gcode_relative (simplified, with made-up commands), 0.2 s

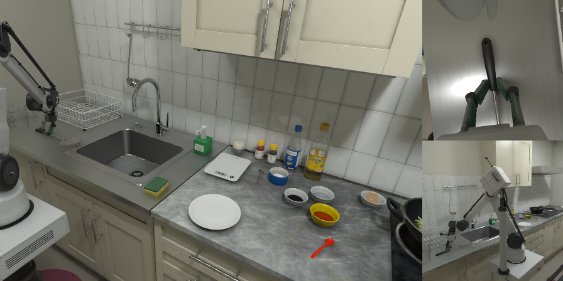R 504 413 877, 1 34 -94, 100 -1 1, 19. Base. Camera -351 -1033 1571, 81 39 -44, 46 -89 6

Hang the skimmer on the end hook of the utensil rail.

G91 G1 X0.0 Y-0.2 Z7.0 A0.0 B0.0 C0.0 S13.8
